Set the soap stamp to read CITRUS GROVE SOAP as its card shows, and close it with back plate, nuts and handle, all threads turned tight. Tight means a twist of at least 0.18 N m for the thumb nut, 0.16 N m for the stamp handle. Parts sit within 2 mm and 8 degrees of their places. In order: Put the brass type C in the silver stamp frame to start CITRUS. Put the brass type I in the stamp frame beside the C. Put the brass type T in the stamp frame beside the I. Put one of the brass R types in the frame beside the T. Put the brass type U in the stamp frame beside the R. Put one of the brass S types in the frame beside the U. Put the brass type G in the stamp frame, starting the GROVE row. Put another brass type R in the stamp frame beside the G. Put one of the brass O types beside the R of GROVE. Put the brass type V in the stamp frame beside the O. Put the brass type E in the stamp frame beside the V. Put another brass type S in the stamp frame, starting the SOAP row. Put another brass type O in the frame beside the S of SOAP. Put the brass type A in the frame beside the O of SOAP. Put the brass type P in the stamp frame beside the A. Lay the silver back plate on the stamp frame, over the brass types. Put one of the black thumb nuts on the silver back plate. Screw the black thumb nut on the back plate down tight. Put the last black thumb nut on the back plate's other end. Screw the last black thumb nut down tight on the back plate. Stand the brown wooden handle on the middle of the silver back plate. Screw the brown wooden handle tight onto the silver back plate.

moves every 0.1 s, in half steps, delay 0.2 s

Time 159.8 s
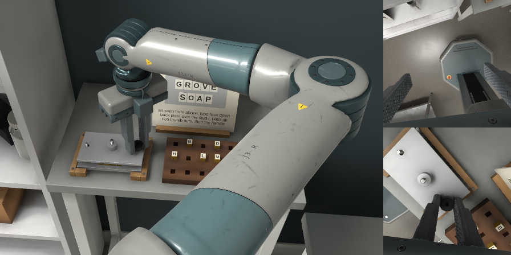C546 R479668396500600500579500562024e552589353 L395598352500600500599500483128e311524348

R499498498500640500500
R499498498500644500500
R499498498501644502500
R499498498500644500500e500494500
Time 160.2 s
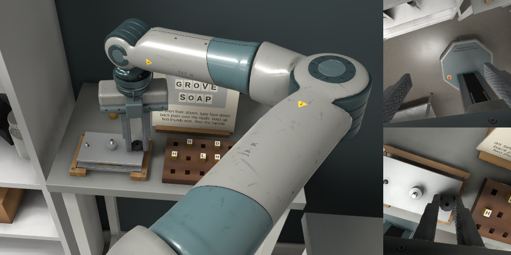C546 R479668396500600500600500494024e552588353 L395598352500600500599500483128e311524348

R499498498500644500500
R499498498500644500500
R499498498500646500500
R499498498500646500500e498494501
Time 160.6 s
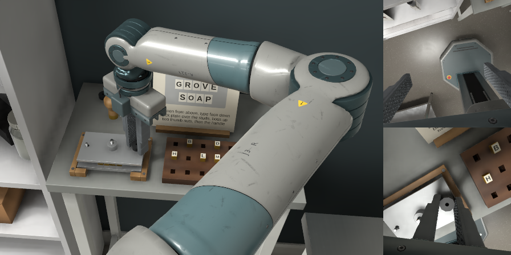C546 R479668396500600500570500428024e552588353 L395598352500600500599500483128e311524348

R499498498500646500500
R499498498500644500500
R499498498500644500500
R499498498500644500500e498494501
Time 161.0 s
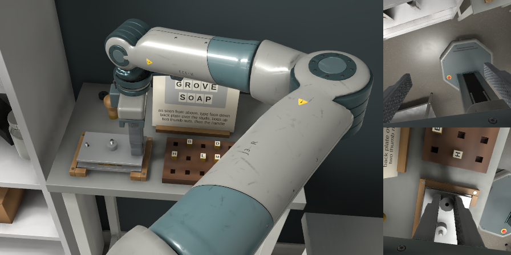C546 R480668396500600500482500402024e552587353 L395598352500600500599500483128e311524348

R499498498500646500500
R499498498500646500500
R499498498500646500500
R499498498500644500500e497494502
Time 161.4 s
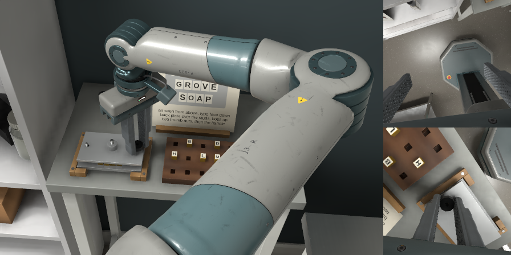C546 R479668396500600500421500439024e551586353 L395598352500600500599500483128e311524348

R499498498500644500500
R499498498500644500500
R499498498500646500500e497494502
R499498498500646500500
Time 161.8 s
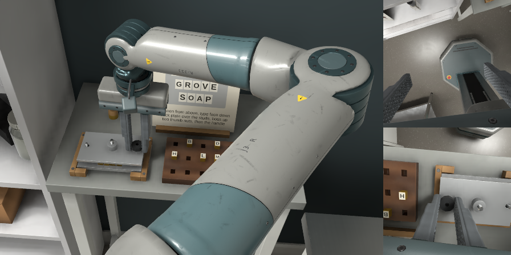C546 R479668396500600500402500519024e551585353 L395598352500600500599500483128e311524348

R499498498500646500500
R499498498500644500500e497494502
R499498498500636500500
R499498498500598500500
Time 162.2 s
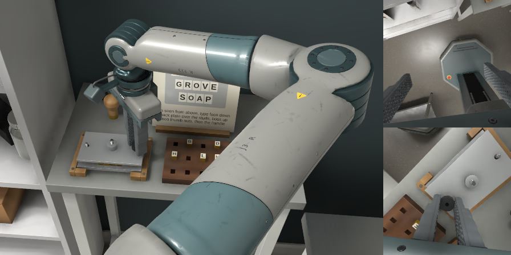C546 R479668396500600500459500591024e551584353 L395598352500600500599500483128e311524348

hold
hold
hold
hold
